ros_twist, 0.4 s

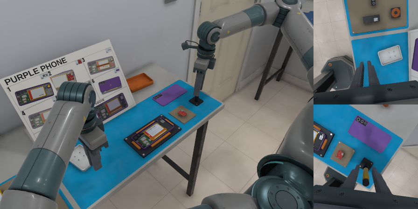R 537 -171 914, 1 6 -100, 37 -93 -5, 44. L 512 372 940, 0 0 -100, 100 -2 0, 13. Base. Camera 83 537 1545, 53 -53 -66, -70 -71 0

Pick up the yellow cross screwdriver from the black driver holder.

right_twist: {linear: {x: 0.001, y: 0.000, z: -0.002}, angular: {x: 0.00, y: 0.00, z: 0.00}}
right_gripper: {position: 0.000}
left_twist: {linear: {x: 0.000, y: 0.000, z: 0.000}, angular: {x: 0.00, y: 0.00, z: 0.00}}
left_gripper: {position: 0.013}
cmd_vel: {linear: {x: 0.000, y: 0.000}, angular: {z: 0.000}}
